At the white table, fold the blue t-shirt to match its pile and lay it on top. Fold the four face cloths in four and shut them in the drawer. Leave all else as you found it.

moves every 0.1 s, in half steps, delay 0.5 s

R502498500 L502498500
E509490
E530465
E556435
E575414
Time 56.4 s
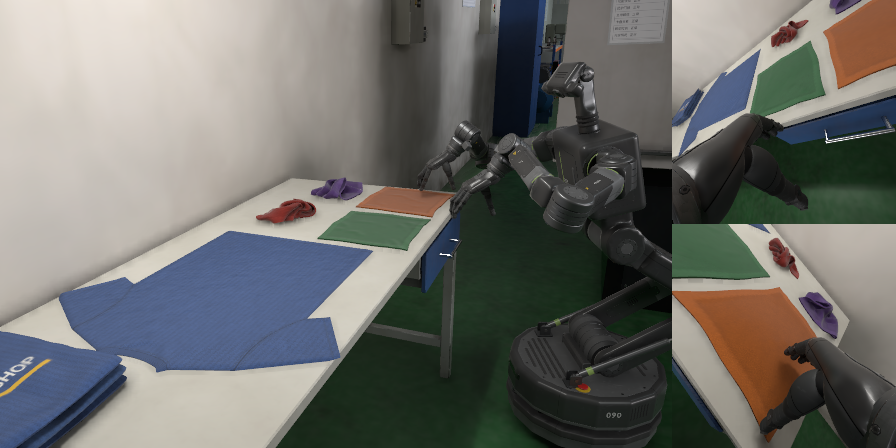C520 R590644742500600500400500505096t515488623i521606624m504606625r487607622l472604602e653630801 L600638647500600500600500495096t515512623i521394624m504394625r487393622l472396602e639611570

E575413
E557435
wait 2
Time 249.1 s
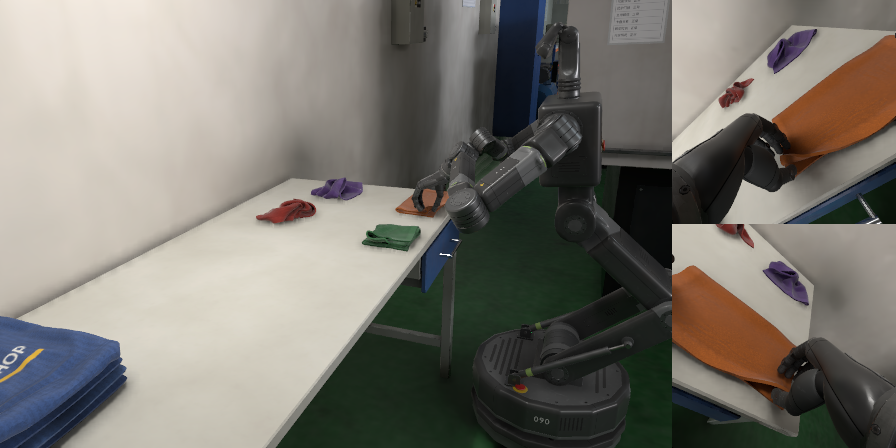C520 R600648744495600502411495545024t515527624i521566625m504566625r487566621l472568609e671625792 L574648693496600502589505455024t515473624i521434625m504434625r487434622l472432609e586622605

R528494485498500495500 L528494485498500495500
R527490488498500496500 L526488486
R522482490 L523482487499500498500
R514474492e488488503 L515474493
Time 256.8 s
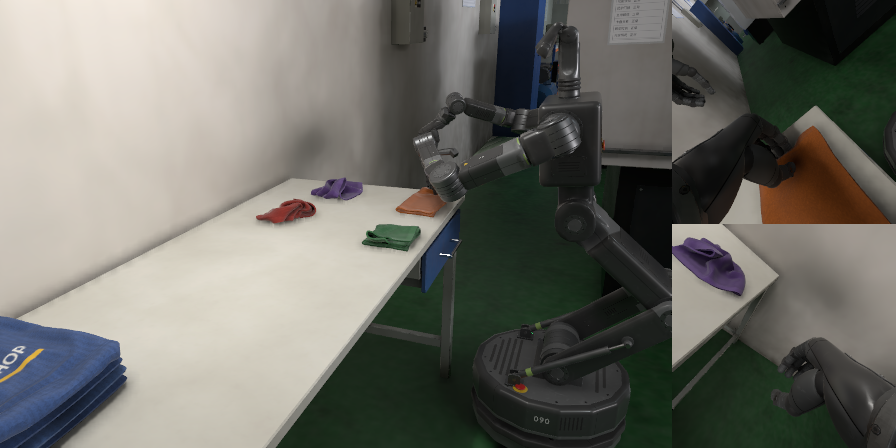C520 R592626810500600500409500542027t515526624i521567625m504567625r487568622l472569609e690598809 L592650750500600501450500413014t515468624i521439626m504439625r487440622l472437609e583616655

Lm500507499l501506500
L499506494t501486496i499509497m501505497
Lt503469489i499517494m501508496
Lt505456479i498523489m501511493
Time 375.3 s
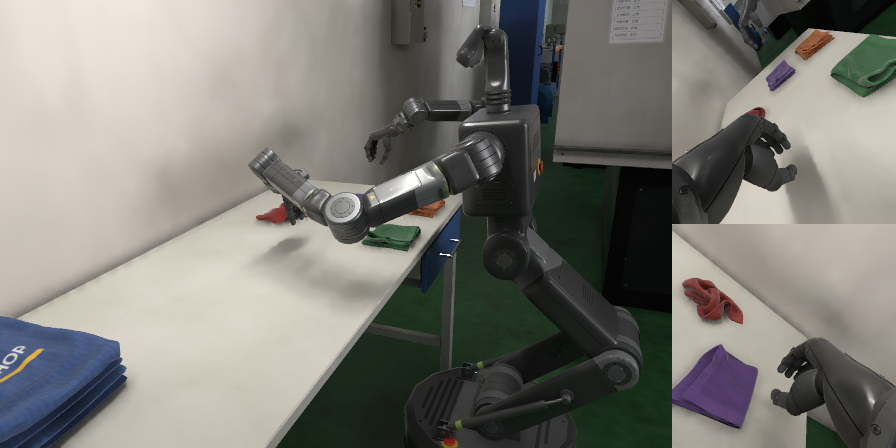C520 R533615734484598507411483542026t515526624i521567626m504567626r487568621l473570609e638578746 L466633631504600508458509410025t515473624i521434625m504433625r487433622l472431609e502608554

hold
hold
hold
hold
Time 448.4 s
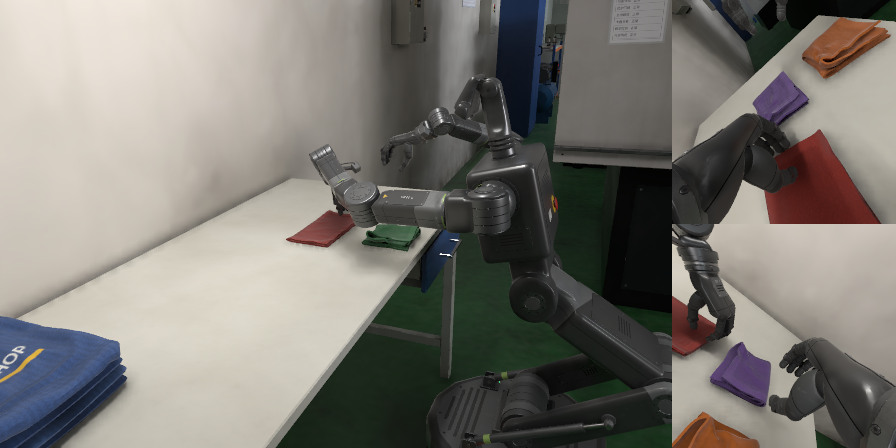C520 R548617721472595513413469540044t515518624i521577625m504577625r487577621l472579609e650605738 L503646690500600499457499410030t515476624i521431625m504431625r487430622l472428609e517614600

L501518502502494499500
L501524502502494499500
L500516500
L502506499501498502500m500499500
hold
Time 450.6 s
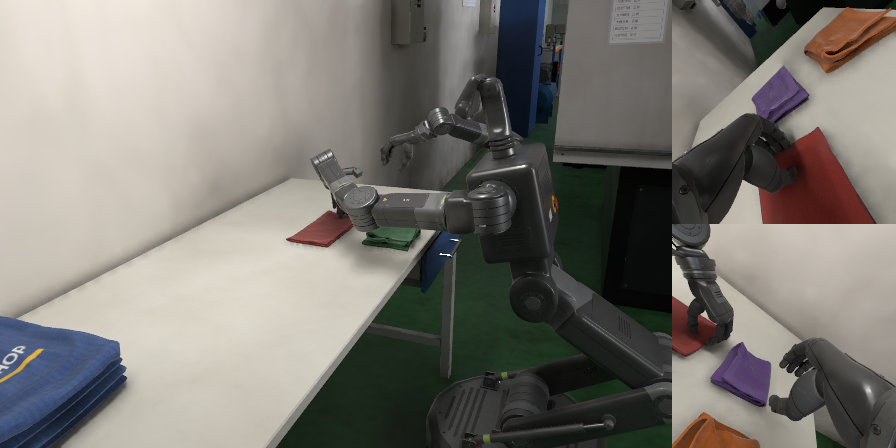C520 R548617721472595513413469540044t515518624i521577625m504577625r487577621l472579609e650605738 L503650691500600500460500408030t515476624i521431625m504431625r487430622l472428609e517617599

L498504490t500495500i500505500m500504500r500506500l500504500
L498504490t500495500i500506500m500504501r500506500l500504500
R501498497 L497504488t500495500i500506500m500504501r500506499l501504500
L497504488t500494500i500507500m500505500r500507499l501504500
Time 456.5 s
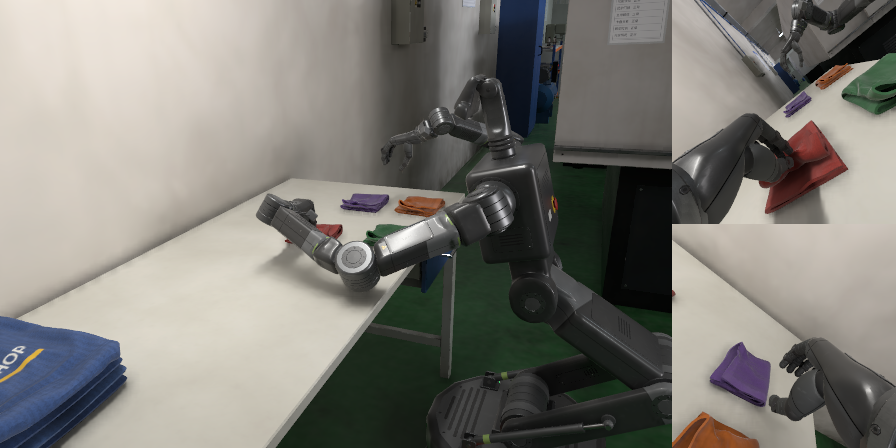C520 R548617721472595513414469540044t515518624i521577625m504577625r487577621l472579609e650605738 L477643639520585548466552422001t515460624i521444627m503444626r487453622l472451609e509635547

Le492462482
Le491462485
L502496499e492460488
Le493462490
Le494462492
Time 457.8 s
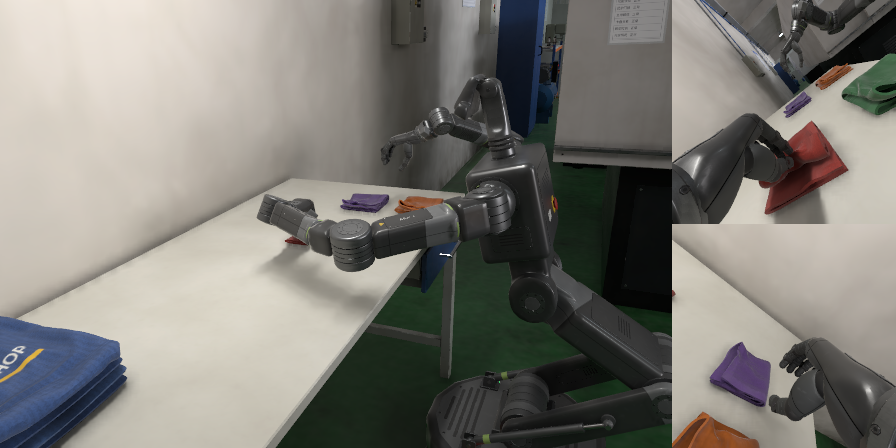C520 R548617721472595513414469540044t515518624i521577625m504577625r487577621l472579609e650605738 L478643639520585548466552422001t515460624i521444627m503444626r487453622l472451609e506619540

hold
L503502496498500501500
hold
hold
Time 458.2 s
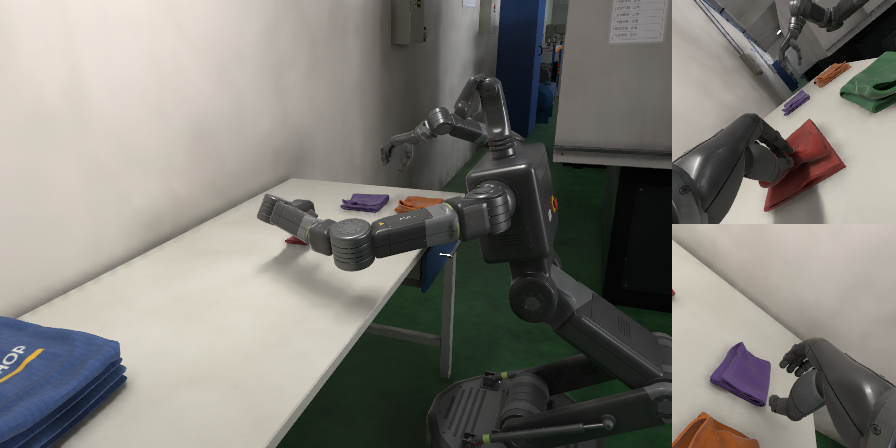C520 R548617721472595513414469540044t515518624i521577625m504577625r487577621l472579609e650605738 L477644638520587546465550421001t515461624i521444627m503444626r487453622l472451609e506619540

L502498499
hold
hold
L502498499
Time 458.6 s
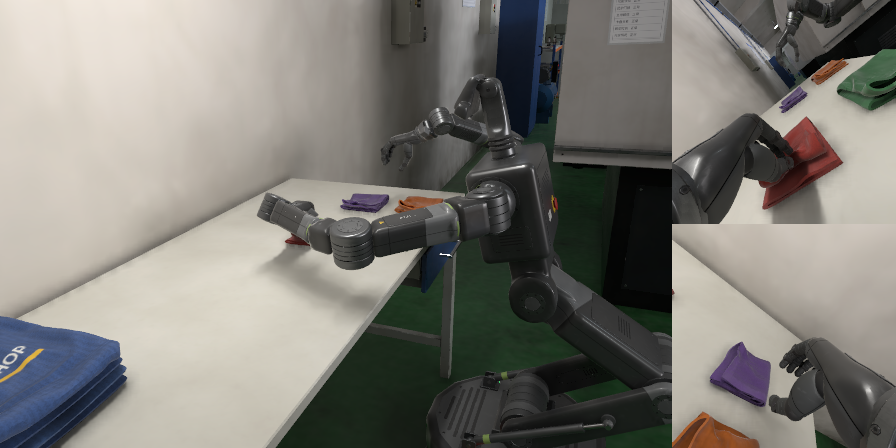C520 R548617721472595513414469540044t515518624i521577625m504577625r487577621l472579609e650605738 L477645638519588543465547419001t515461624i521444627m503444626r487453622l472451609e506618540

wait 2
L502500499
L502500499498500501500t505464481i498525489m501512494r500498500l500498501
L501498497496500502500t503482492i500509496m501502497r500492500l499492501
L499496494493500503500t501505499i500492499m501492499r500484500l499482501
L499498494493500503500t500513500i499490498m501489499r500482500l500485500
L499496494493500503500t500516501i499489498m501489500r500488500
L499496494493500503500m500494500r500493500l501494499
L499496494493500503500t500504500i500497500m500499500
L500498496493500503500r500499500
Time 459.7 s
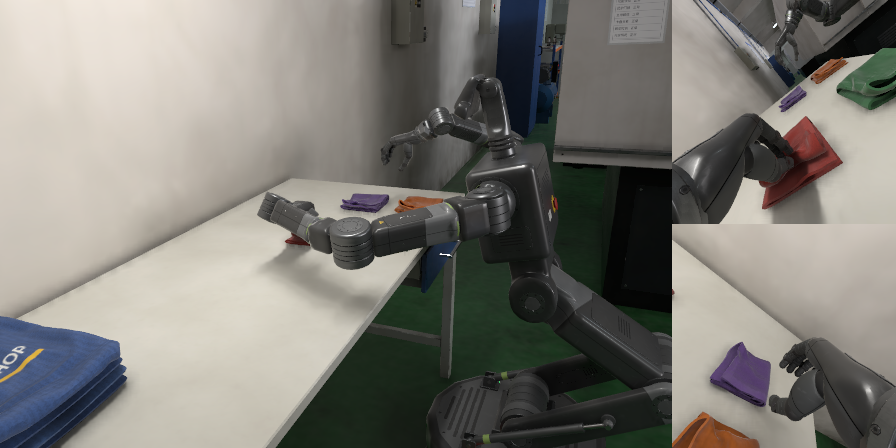C520 R548617721472595513414469540044t515518624i521577625m504577625r487577621l472579609e650605738 L477645638518589542464545418003t515460624i522443627m503443626r487448622l472447610e506617540

L500496496493500503500t500498500i500501500
L499496494493500503500i500501500l500499500
L498498492491500504500t500496500i500501500m500501500r500505500l500504500
L498500490488500503500t501490498i500504499m500502499l500505500
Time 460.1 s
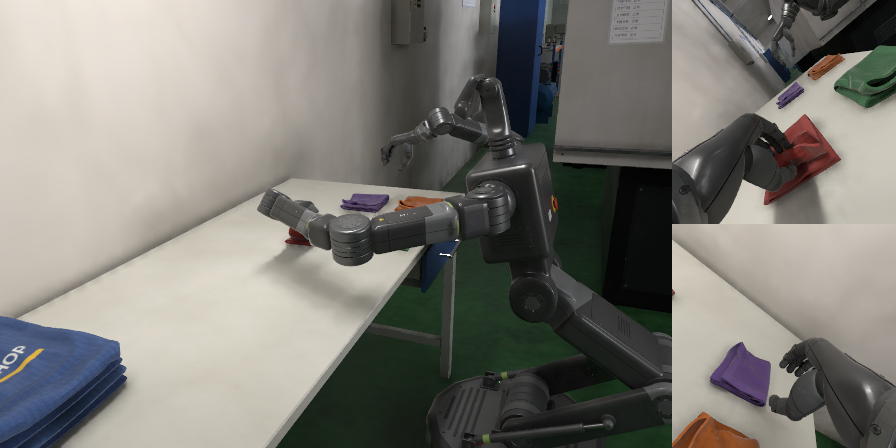C520 R548617721472595513414469540044t515518624i521577625m504577625r487577621l472579609e650605738 L477645636516591537463541416028t515474624i521432625m504432625r487433622l472433610e506615540

L495500485483500506500t501488497i500506499m500504499r500505500e497472508
L490498478476500511500t500493498i500504499m500503499l500503500
L485496474473500513500t499500500i500501500m500501500r500502500
L483498473475500512500t499504502i500499501r500502500l500502500
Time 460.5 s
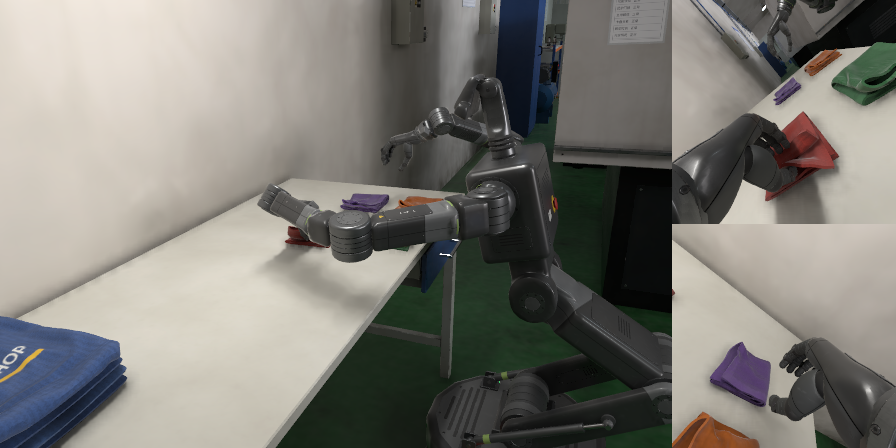C520 R548617721472595513414469540044t515518624i521577625m504577625r487577621l472579609e650605738 L476645636514594532463535414027t515474624i521432625m504433625r487432622l472431609e505613540

L480496472480500509500t500504502i500498501
L480494472484500508500t500503501m500500501r500502500
L485486474487500506500m500501501r500502500l500502500
L491476480491500504500t500506501i500497501m500497501r500493500l500493500
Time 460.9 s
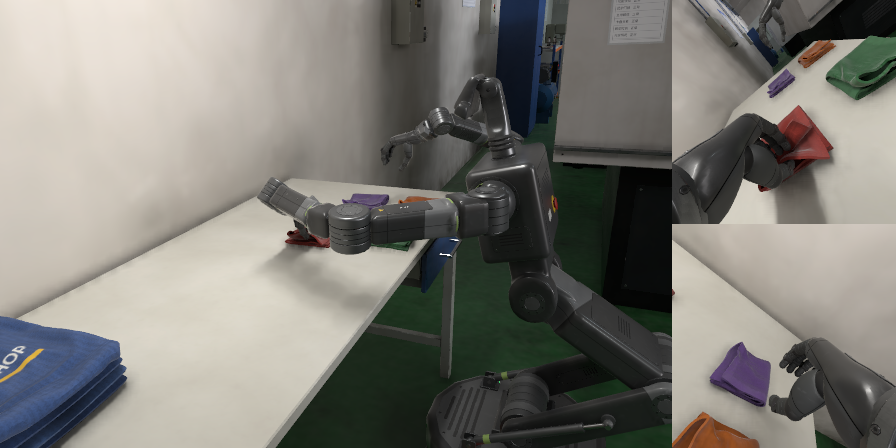C520 R548617721472595513414469540044t515518624i521577625m504577625r487577621l472579609e650605738 L474645632508598518461520410011t516463622i521437624m504436624r487438622l472436609e505607542

L494468487495500503500i500497500r500492500
L498464492496500502500
L500462496t500502500
L501460497498500501500
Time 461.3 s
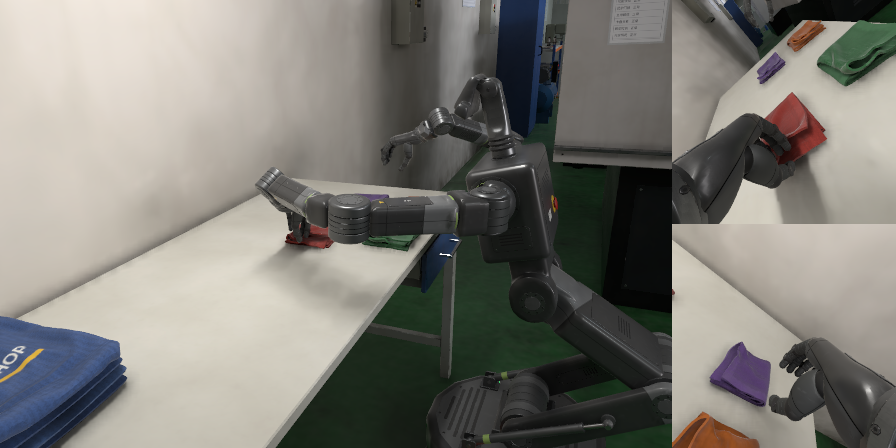C520 R548617721472595513414469540044t515518624i521577625m504577625r487577621l472579609e650605738 L470645626502600505460505408017t515468624i521436625m504436625r487440622l472437609e505603543

L501466497
L501472497e501482506
L501482497
hold
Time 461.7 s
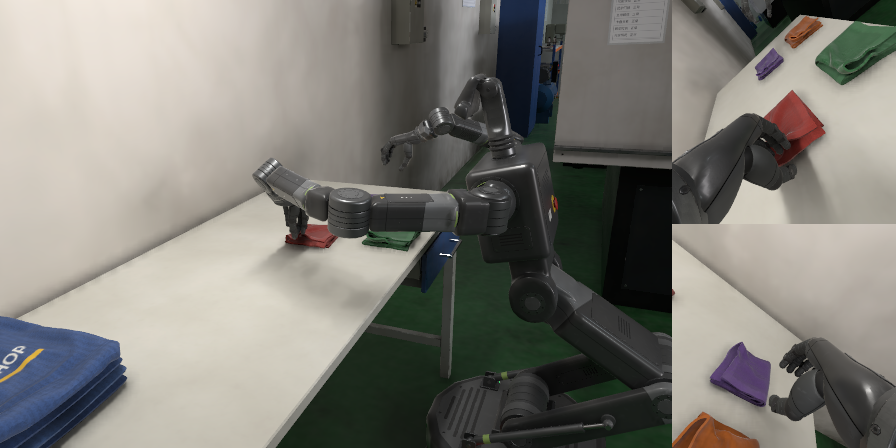C520 R548617721472595513414469540044t515518624i521577625m504577625r487577621l472579609e650605738 L469640623501600501460501408025t515473625i521433625m504433626r487433622l472431609e505600544

L502496499
hold
hold
L510498511498500501500t500505500i500495501m500495500r500495500l500495500
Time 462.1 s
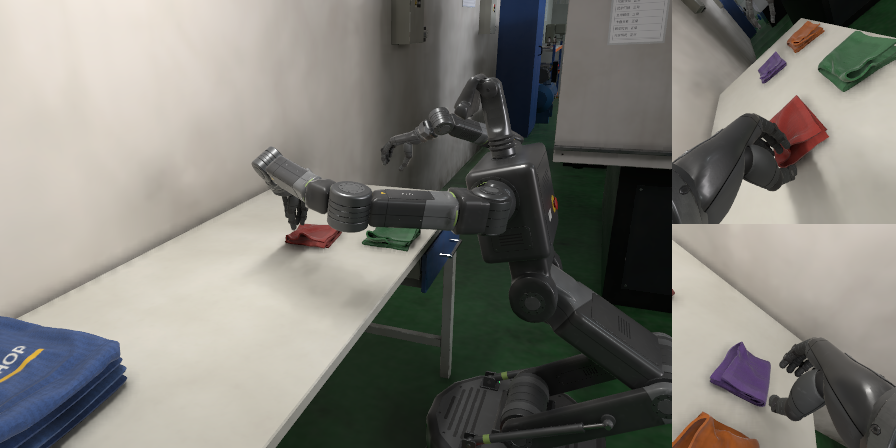C520 R548617721472595513414469540044t515518624i521577625m504577625r487577621l472579609e650605738 L469633623500600500460500408026t515474625i521433625m504433626r487432622l472430609e505597545

L516500525496498502500t500509500i500491501m500491500r500491500l500491500
L527500545493496503500i500492500
L533500555491496504500
L536498563489496505500e501480546
L536500563490496507500e501478550
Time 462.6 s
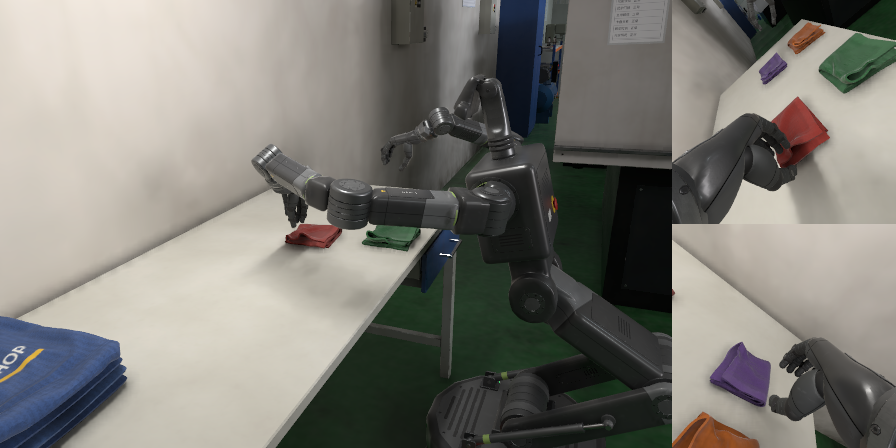C520 R548617721472595513414469540044t515518624i521577625m504577625r487577621l472579609e650605738 L469632623500600500460500408026t515474625i521433625m504433626r487432622l472430609e505596545

L538502562489496505500e503482554
L538506562489494505500e504488556
L535512561489494505500e506490559
L531518556491496504500e507494557
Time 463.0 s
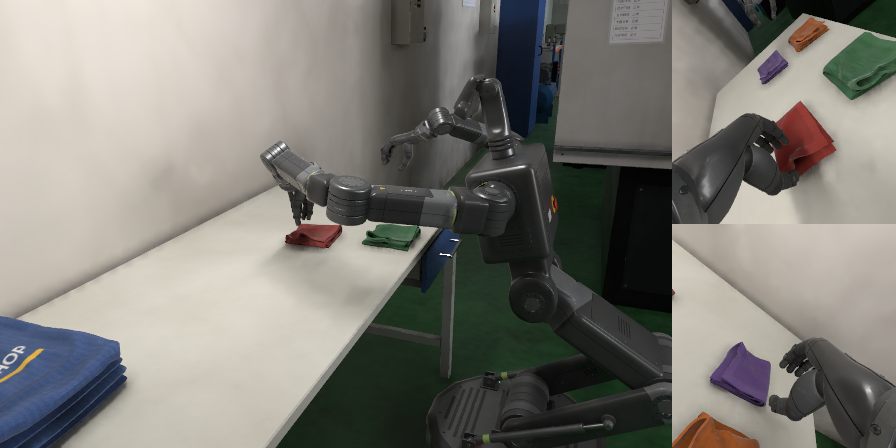C520 R548617721472595513414469540044t515518624i521577625m504577625r487577621l472579609e650605738 L473633631499600495462495408043t515482625i521424625m504424626r487424622l472422609e505595550

L527520545493496503500
L519516531495496503500
L509504515
hold
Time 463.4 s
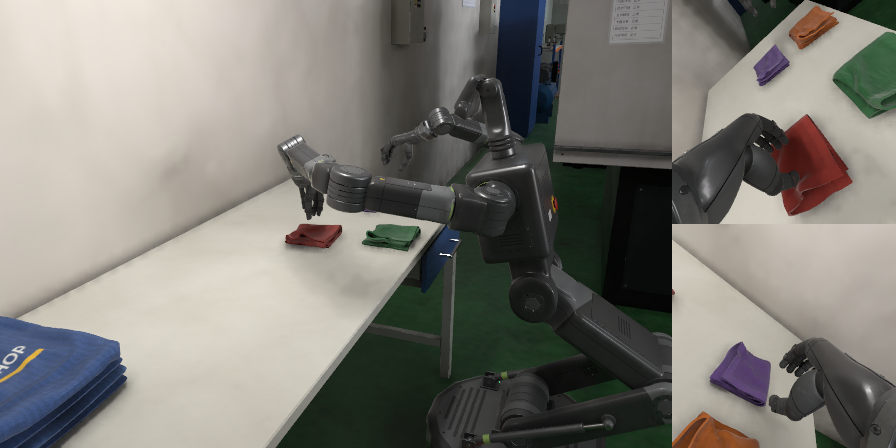C520 R548617721472595513414469540044t515518624i521577625m504577625r487577621l472579609e650605738 L480634644495599487465486407044t515482625i521424625m504424626r487423622l472422609e505591561

L503498496
hold
hold
hold
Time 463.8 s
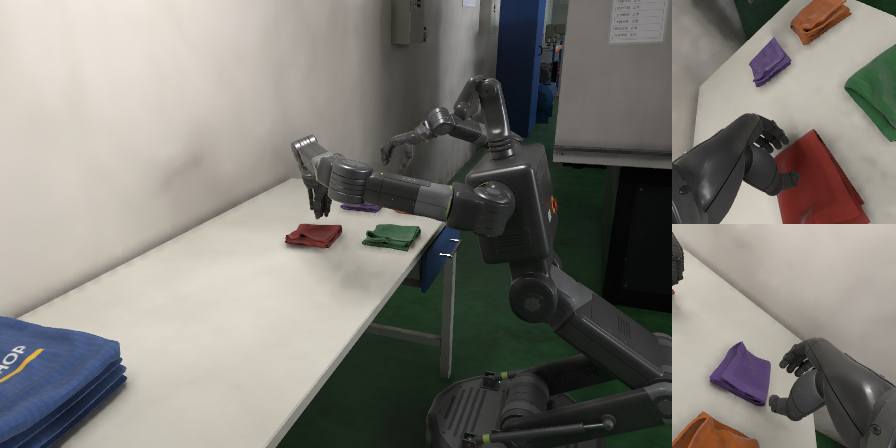C520 R548617721472595513414469540044t515518624i521577625m504577625r487577621l472579609e650605738 L486637654493598481469479407044t515482625i521424625m504424626r487423622l472422609e507590570

hold
hold
L500498496
hold
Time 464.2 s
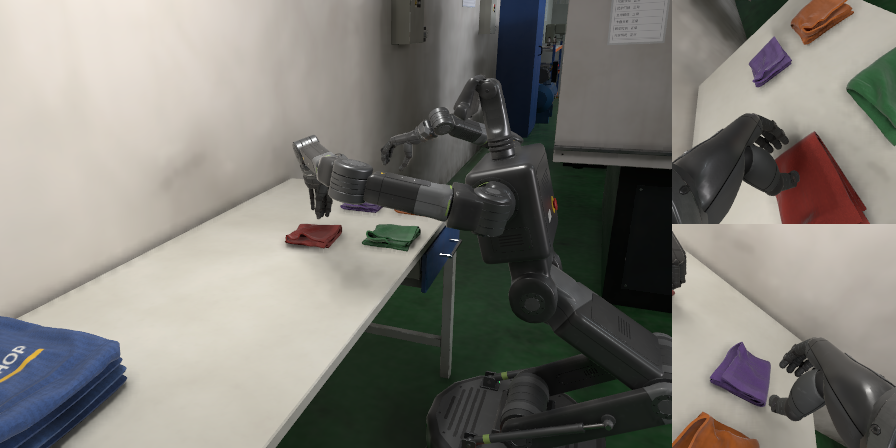C520 R548617721472595513414469540044t515518624i521577625m504577625r487577621l472579609e650605738 L486638655493598481469479407044t515482625i521424625m504424626r487423622l472422609e507590570

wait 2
L501504502
L501510506
L502520508
L502528508
L502532504
L500530500500500500500
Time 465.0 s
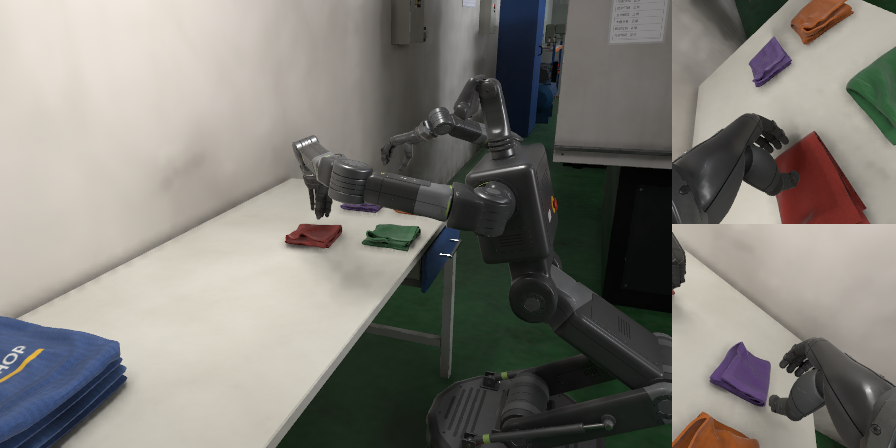C520 R548617721472595513414469540044t515518624i521577625m504577625r487577621l472579609e650605738 L486638654493598481469479407044t515482625i521424625m504424626r487423622l472422609e507590570

L501526497
L501518497
hold
hold
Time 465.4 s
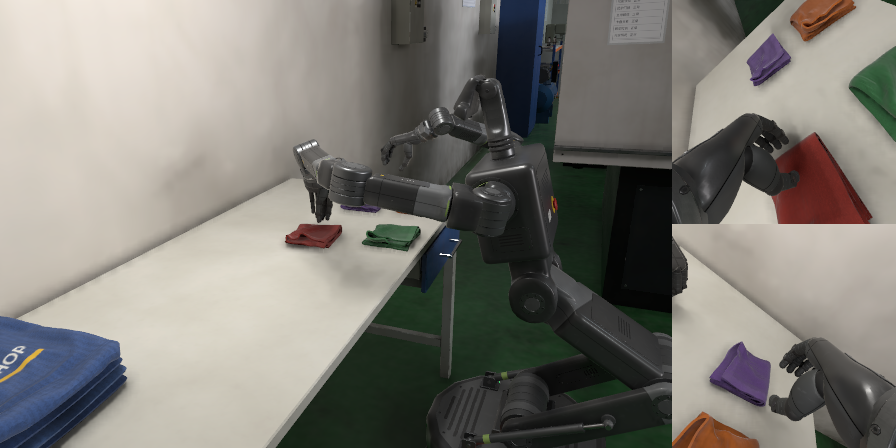C520 R548617721472595513414469540044t515518624i521577625m504577625r487577621l472579609e650605738 L486642656493598480469479407044t515482625i521424625m504424626r487423622l472422609e506592572

L501498497
hold
hold
L500502496
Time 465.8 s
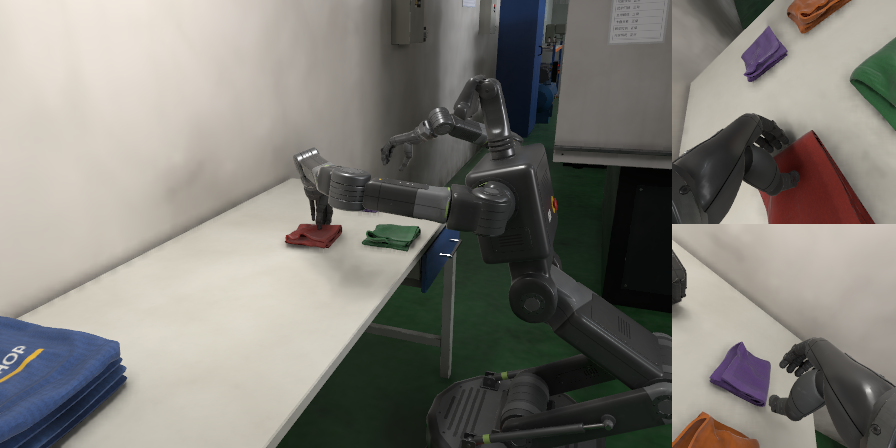C520 R548617721472595513414469540044t515518624i521577625m504577625r487577621l472579609e650605738 L486648657493598480469479407044t515482625i521424625m504424626r487423622l472422609e506595572

L500506496
L500506496
L500504496
L500504496t500501500
L501504497
hold
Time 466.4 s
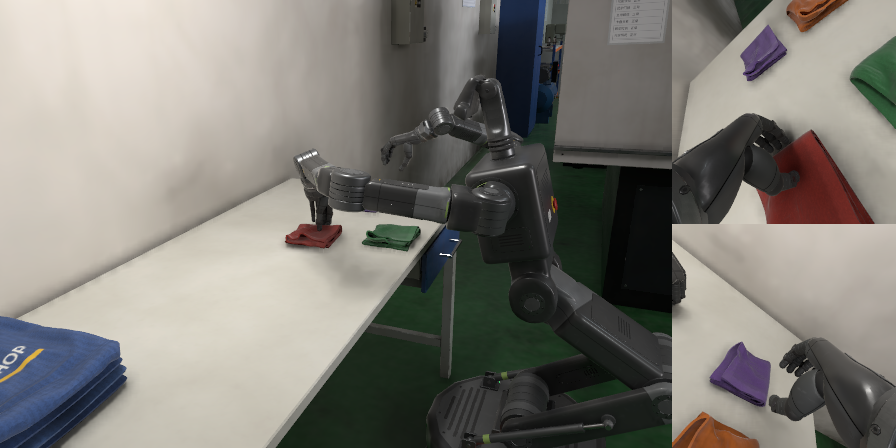C520 R548617721472595513414469540044t515518624i521577625m504577625r487577621l472579609e650605738 L486648657493598480469479407044t515482625i521424625m504424626r487423622l472422609e506596572

hold
L500504496
hold
hold
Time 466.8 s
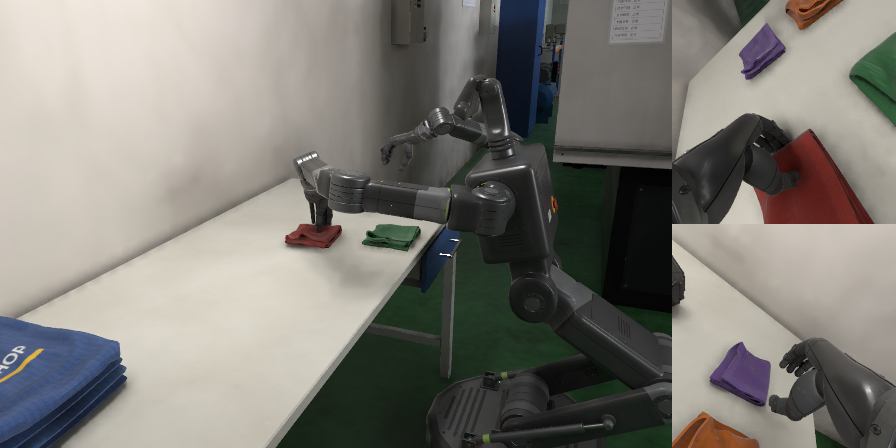C520 R548617721472595513414469540044t515518624i521577625m504577625r487577621l472579609e650605738 L486650656493598480469479407043t515482624i521424625m504424626r487423622l472422609e506597572

L500504496498500501500t500495500i500504500m500505500r500506500l500505500
L499502494496500500500
L500502491494500501500t500495500i500504500m500506500r500506500l500505500
L500502491495500503500t500495500i500504500m500506500r500506500l500505500
L499502489495500503500t500495500i500504501m500506500r500506500l500505500
L498500490t500495500m500506500r500506500l500505500
L498500490495500503500t500495500i500505500m500506500r500506500l500505500
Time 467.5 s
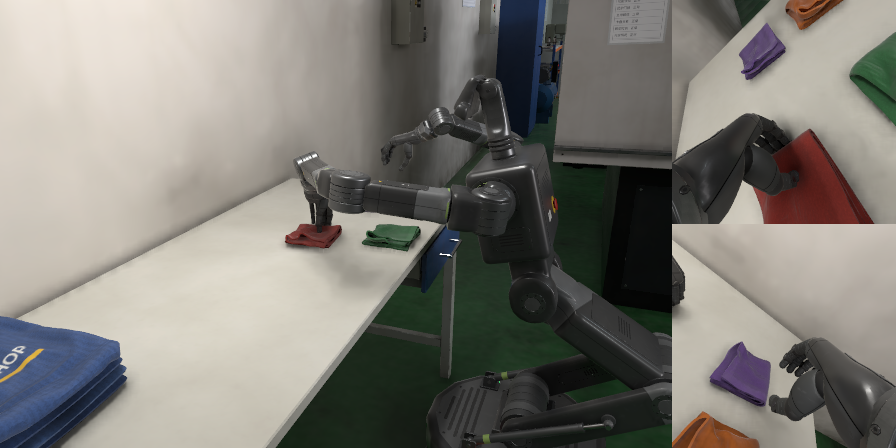C520 R548617721472595513414469540044t515518624i521577625m504577625r487577621l472579609e650605738 L486650656493598480469479407040t515481625i521426625m504426626r487426622l472424609e506597572

L498502490495500503500t500494500i500507500m500506500r500506500l500505500
L500502491494500501500t500494499i500507499m500506499r500506500l501506500
L500500491496500500500t500494499i500507499m500506499r500506500l501506500
L498500492496500502500t500494499i500507499m500506499r500506500l500505500
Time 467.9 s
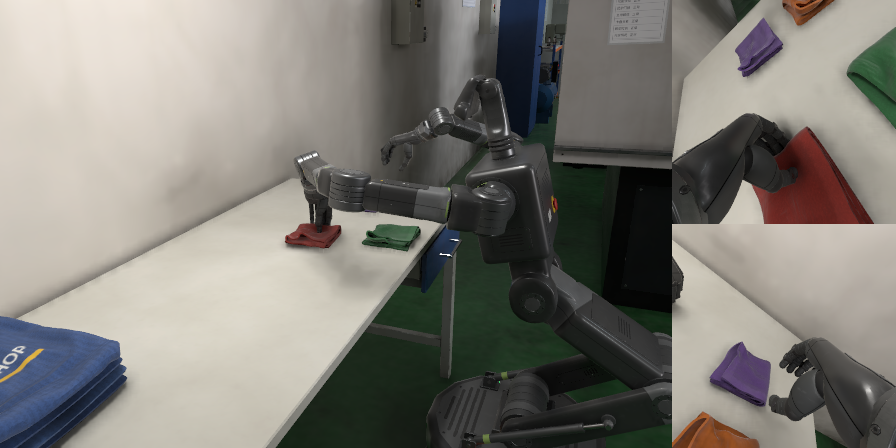C520 R548617721472595513414469540044t515518624i521577625m504577625r487577621l472579609e650605738 L486650655492597477469475408030t515476625i521431626m504433626r487434622l472430609e506596572

L498502490495500503500t500495500m500506500r500506500l500505500
L500502491t500497500i500505500m500506500r500506499l500505500
L500500491496500502500t500499500i500506500m500506500r500506499l500505500
L498500492496500502500i500506500m500507499r500506499l500505500
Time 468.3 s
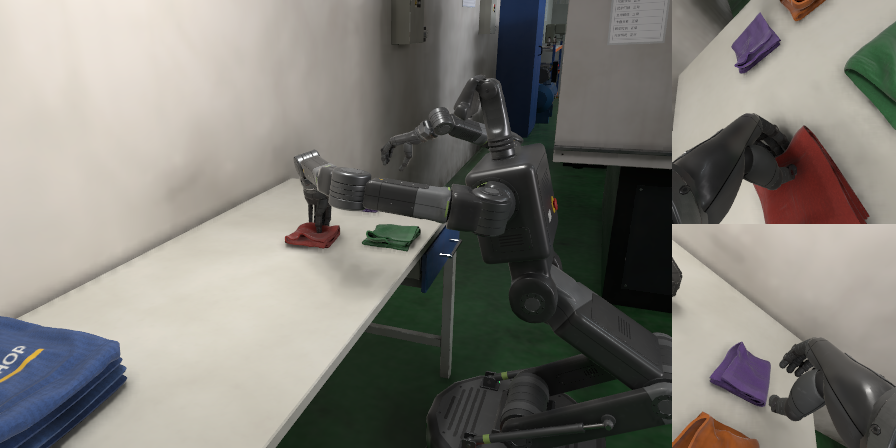C520 R548617721472595513414469540044t515518624i521577625m504577625r487577621l472579609e650605738 L485650654491596473469472409019t515472625i521436626m504439626r487441622l472437609e506595573

L498500490494500501500i500508499m500508499l500505500
Li500508499m500507499l500505500
L500500496498500501500i500508499
Lt500492498
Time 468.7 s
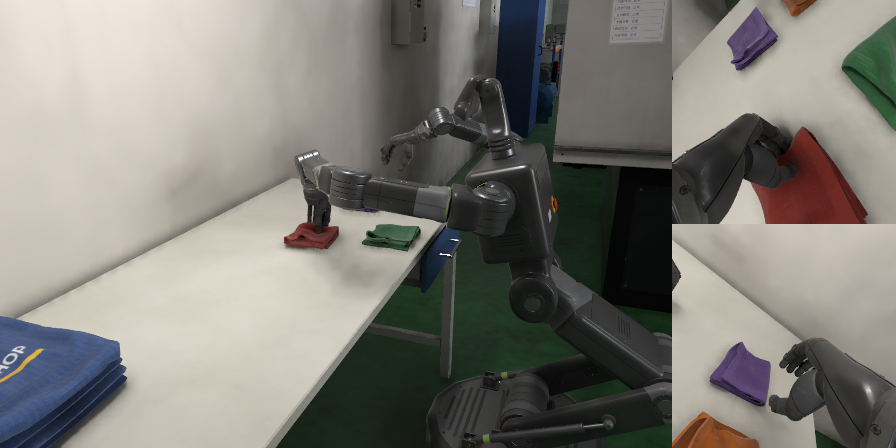C520 R548617721472595513414469540044t515518624i521577625m504577625r487577621l472579609e650605738 L485650652490595470470469410015t515472625i521441626m504444626r487448622l472444609e506595573

L500500496t501475494i499510496m501507496
L500502496t504460485i498517492m502511494
Lt506450477i498523488m502514492
hold
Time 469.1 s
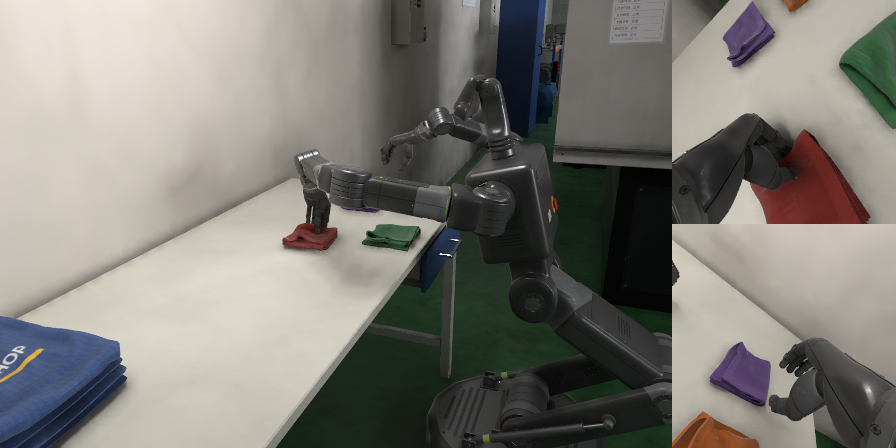C520 R548617721472595513414469540044t515518624i521577625m504577625r487577621l472579609e650605738 L484650651489594467470465411013t515477626i521447626m503450627r487453621l472450610e506594574

Lt505454477
Lt506454477i497524488
Lt506453477
hold
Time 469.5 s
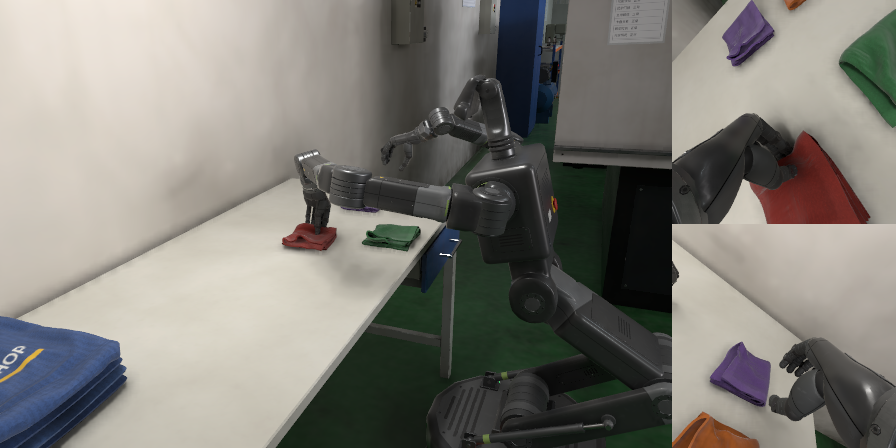C520 R548617721472595513414469540044t515518624i521577625m504577625r487577621l472579609e650605738 L484650651489594467470465411007t516473625i522450625m506451626r487453621l472451609e506594574

Li497525487
L501494497t506453476
L500488496502502499500
L500478491504502498500
L499468489506502499500
L499458489506502499500
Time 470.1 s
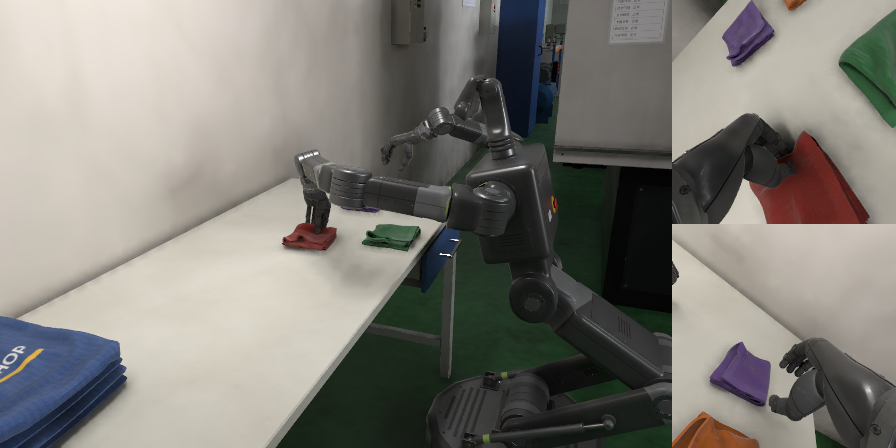C520 R548617721472595513414469540044t515518624i521577625m504577625r487577621l472579609e650605738 L484650651489594467470465411006t515471625i521449626m503451627r487453621l472451609e506594574

L499454487505502497500
L499454487505502497500
L499454489505502497500
L499460489504502498500
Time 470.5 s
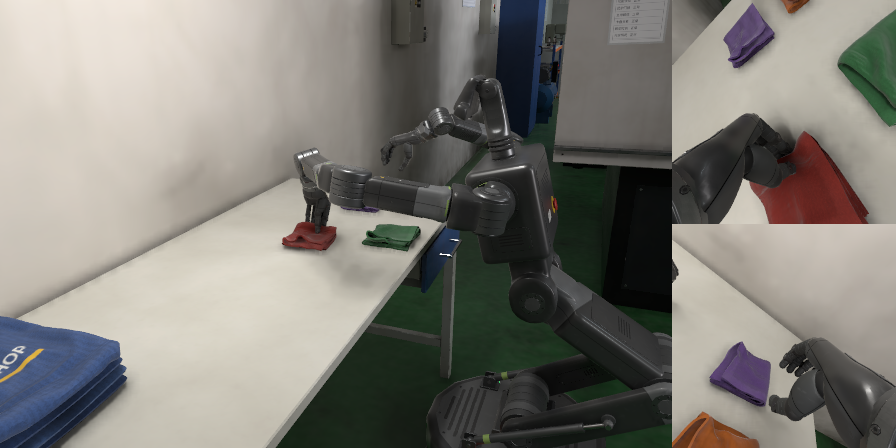C520 R548617721472595512414469540044t515518624i521577625m504577625r487577621l472579609e650605738 L484648650489594468469466411005t515470625i521449626m503451627r487453621l472451609e506594573

L498468492e505486496
L499480494502502499500e504488498
hold
hold
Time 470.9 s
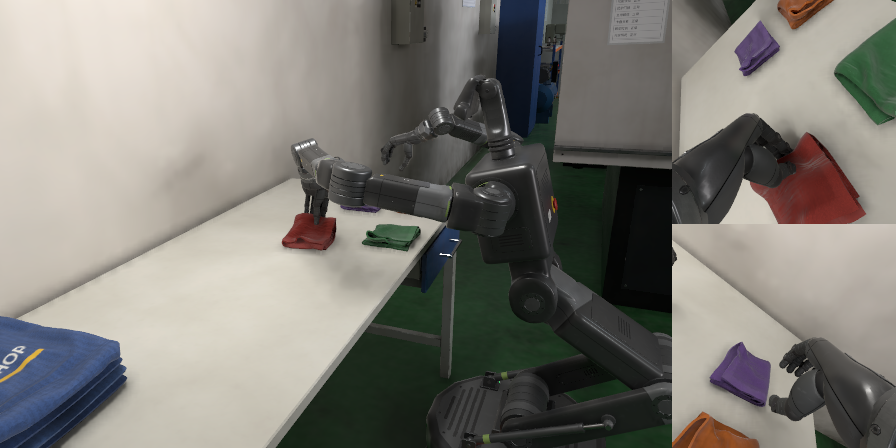C520 R548617721472595513414469540044t515518624i521577625m504577625r487577621l472579609e650605738 L483640648490596472467470410005t515470625i521449626m503451627r487452621l472451609e506591570

hold
L501498497
hold
hold
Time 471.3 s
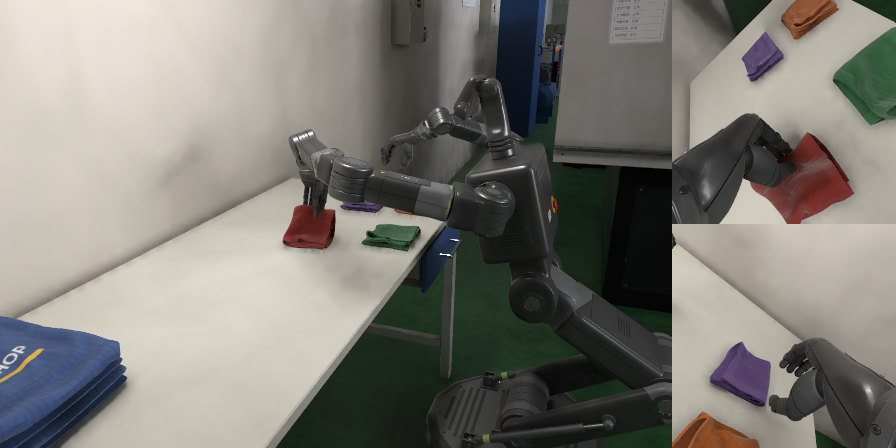C520 R548617721472595513414469540044t515518624i521577625m504577625r487577621l472579609e650605738 L483633647491596475466473410005t515470625i521449626m503450627r487452622l472451609e507588568

L500488496503500501500
L501474493504500500500
L502458490506500499500
L504448489507502497500
L506442489509504496500
L507442488509504496500
L511444486510502498500
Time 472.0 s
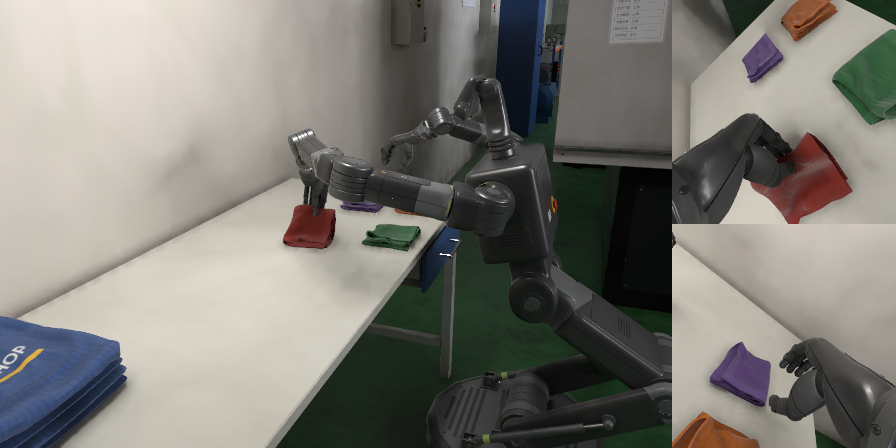C520 R548617721472595513414469540044t515518624i521577625m504577625r487577621l472579609e650605738 L483633647491596475465473410005t515470625i521449626m503450627r487452622l472451609e507588568

L514446487509502496500e505478487
L522448485509504496500m502515491
L526452485507504497500
L532454483507502497500
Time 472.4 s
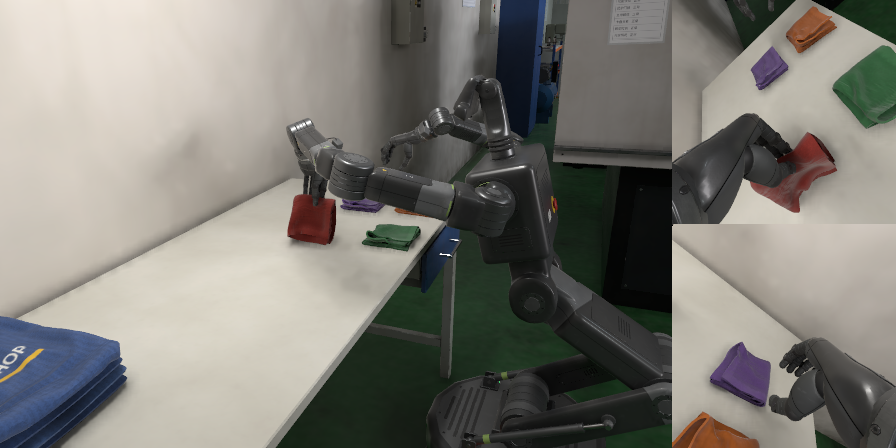C520 R548617721472595513414469540044t515518624i521577625m504577625r487577621l472579609e650605738 L484623646492598480464478409005t515470625i521449626m503450627r487452622l472451609e507585566

L534458482507502497500
L529466482505502497500
L525478486504502498500
L514488491
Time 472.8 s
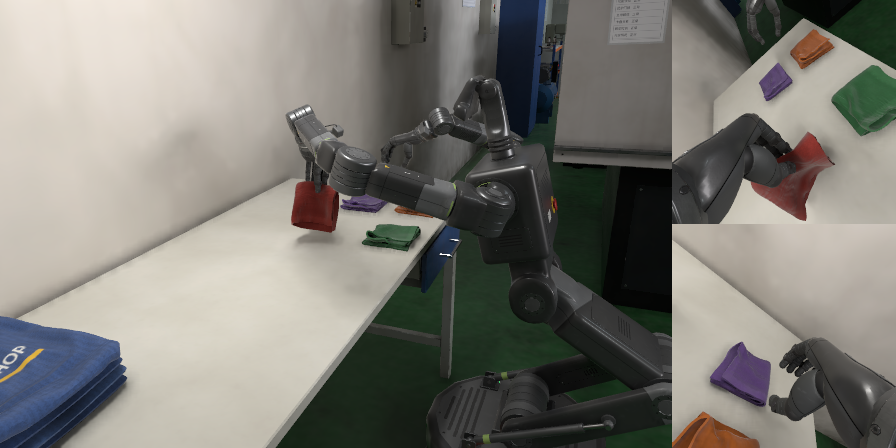C520 R548617721472595513413469540044t515518624i521577625m504577625r487577621l472579609e650605738 L486613644494599486461485409005t515469625i521448626m503450627r487452622l472451609e508582562

hold
hold
hold
hold
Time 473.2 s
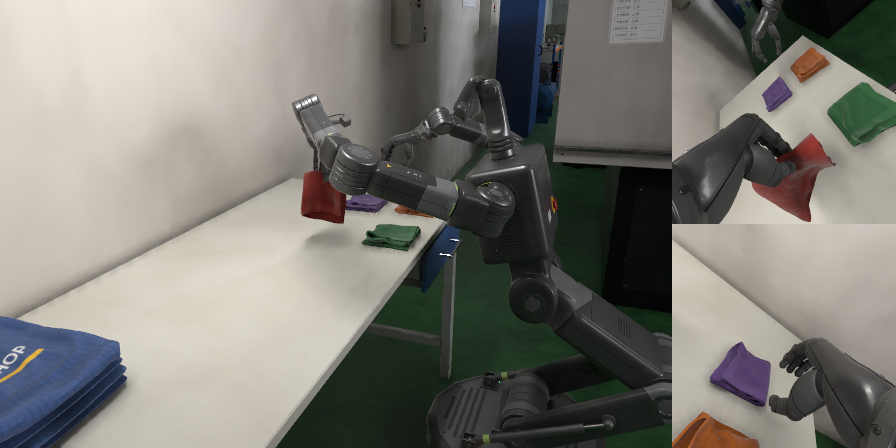C520 R548617721472595513414469540044t515518624i521577625m504577625r487577621l472579609e650605738 L493605641496599491460490409005t515469625i521448626m504450627r487452622l472451609e508579557

hold
B497499500
B489497500
B479494500
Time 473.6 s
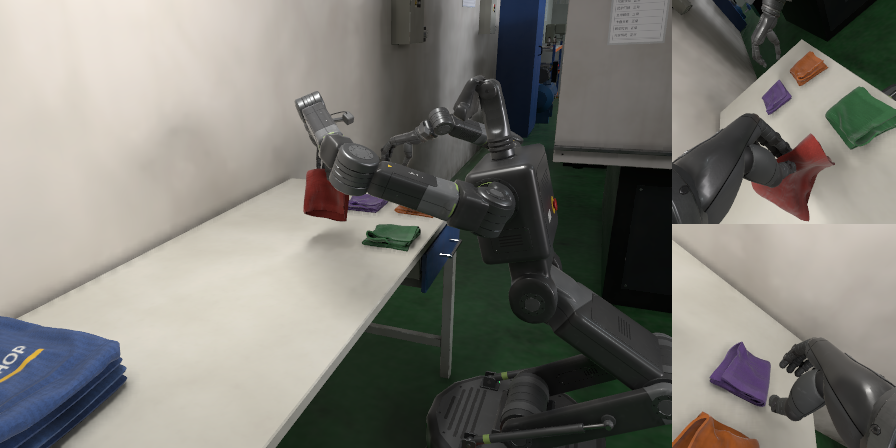C520 R548617721472595513414469540044t515518624i521577625m504577625r487577621l472579609e650605738 L494603640496600492459491409005t515469625i521448626m504450627r487452622l472451609e508579556

B469491500
B460489500
B451487500
B444484500
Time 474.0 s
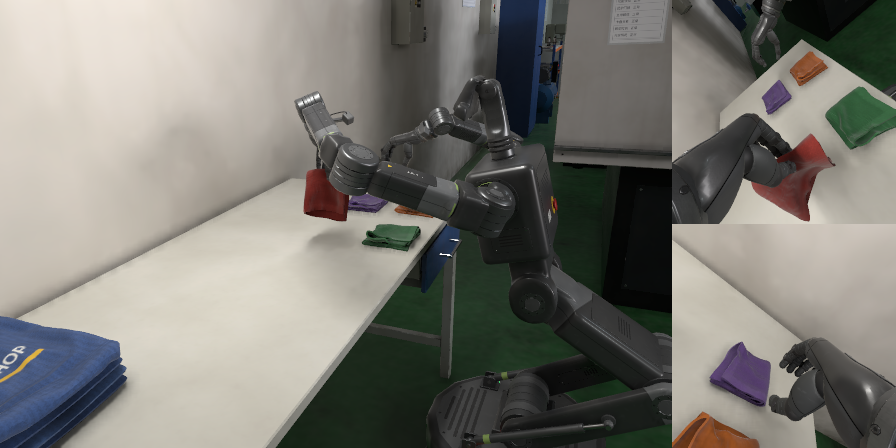C520 R548617721472595513413470540044t515518624i521577625m504577625r487577621l472579609e652605737 L495604640496600492459491409005t515469625i521448626m504450627r487452622l472451609e510579555

B439482501
B435482501
B432481500
B431481500
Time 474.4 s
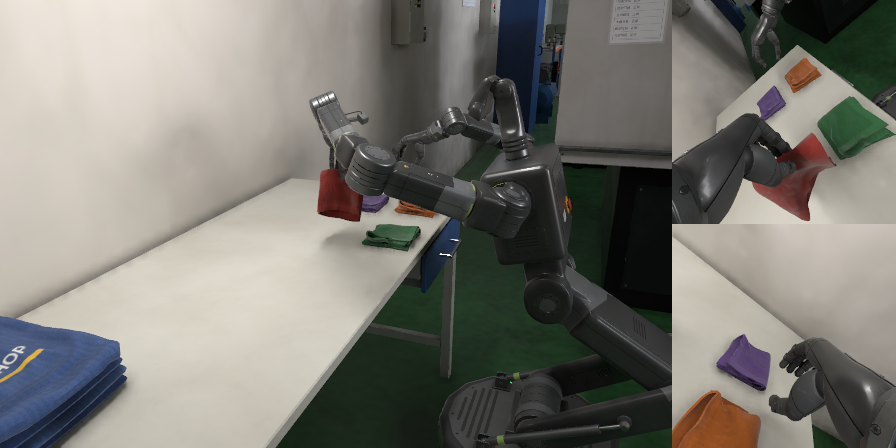C520 R560616719472595513414469540044t515518624i521577625m504577625r487577621l472579609e662605736 L507603638496600492459491409005t515469625i521448626m504450627r487452622l472451609e521579553

B433481500
B434481500
B438482500
B443484501
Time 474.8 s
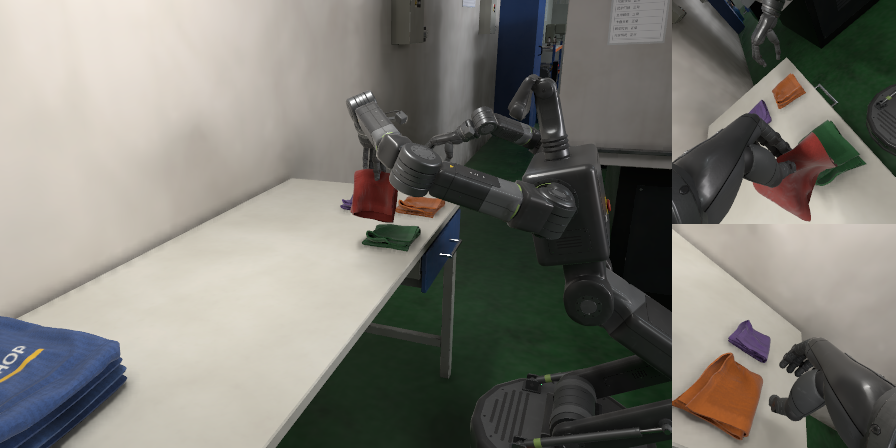C520 R585617715472595512413469540044t515518624i521577625m504577625r487577621l472579609e687605732 L532603634496600492459491409005t515469625i521448626m504450627r487452622l472451609e546579549

B451486501
B459488500
B467491500
B476494500
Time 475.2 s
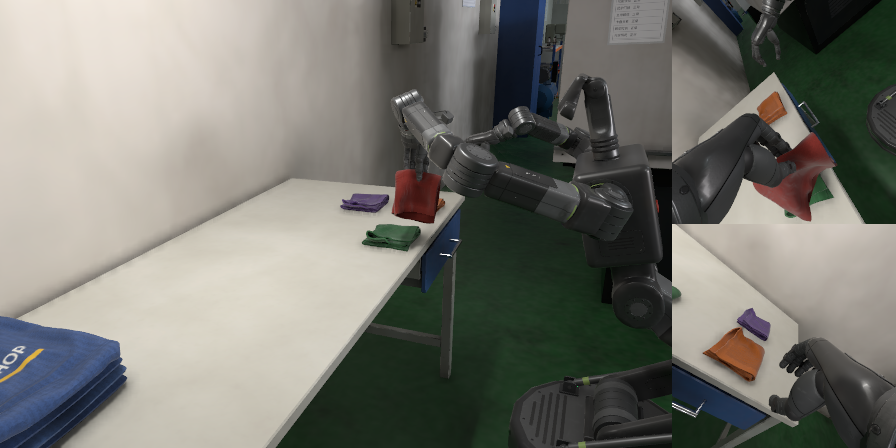C520 R617617710472595513413469540044t515518624i521577625m504577625r487577621l472579609e723605726 L564603629496600492459491409005t515469625i521448626m504450627r487452622l472451609e582579544

B486497500
hold
hold
hold
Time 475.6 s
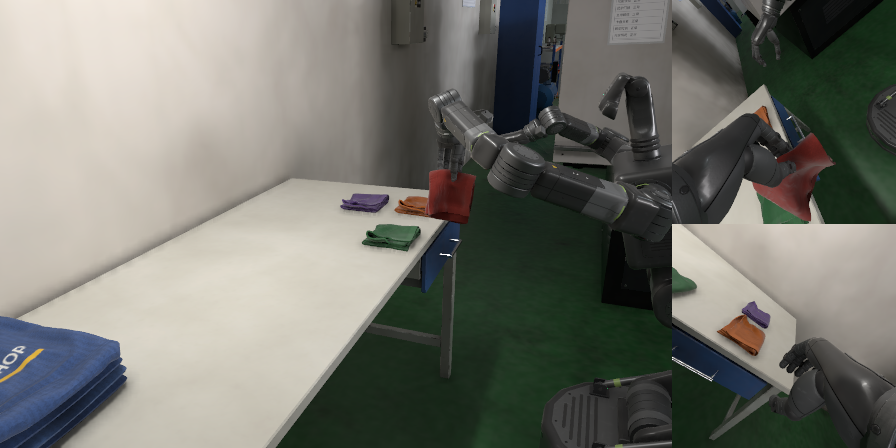C520 R636616706472595513413469539044t515518624i521577625m504577625r487577621l472579609e737605724 L583603625496600492460491409005t515469625i521448626m504450627r487452622l472451609e597579541

hold
hold
hold
hold
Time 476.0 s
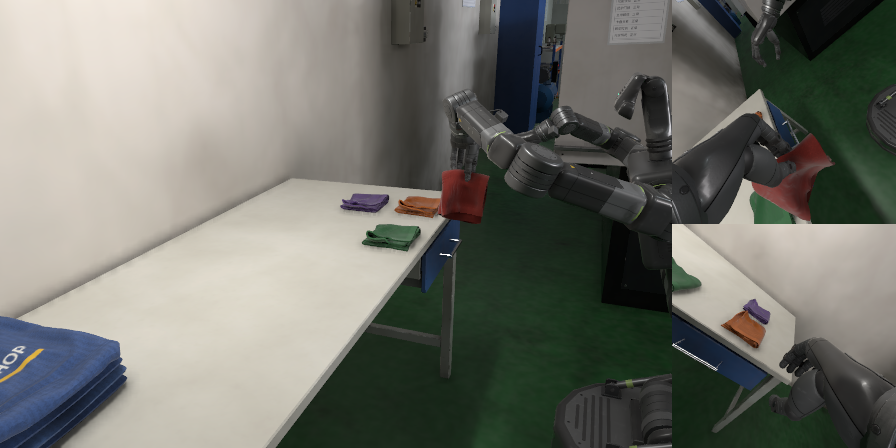C520 R643617705472595513413469540044t515518624i521577625m504577625r487577621l472579609e744605722 L590603624496600492459491409005t515469625i521448626m504450627r487452622l472451609e604579540

hold
L501498497
hold
hold
